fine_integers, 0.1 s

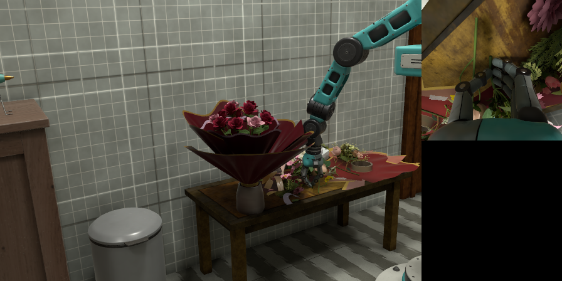R 448 220 16, 5 2 -100, 51 86 4, 0, tips 0 -6 121, 19 8 123, 0 8 123, -19 7 123. Camera -714 1235 604, 86 -43 -25, -46 -89 -6
44807,22050,1614,8162,29897,444,0,0,-639,12057,1935,850,12257,0,755,12317,-1934,737,12271

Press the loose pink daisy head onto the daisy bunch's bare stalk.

44795,22044,1538,8171,29901,454,1590,0,-1712,12215,1935,1419,12329,0,1412,12333,-1935,1411,12305
